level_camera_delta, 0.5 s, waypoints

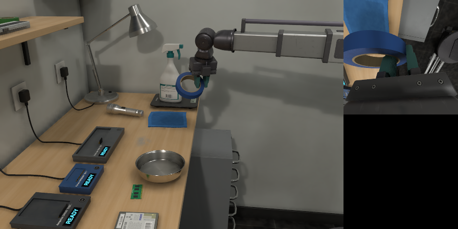R 113 381 1249, -5 97 23, 98 0 22, 22. Base. Camera 553, 0 38 92, 100 0 0

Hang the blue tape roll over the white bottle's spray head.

R520484566526464510494
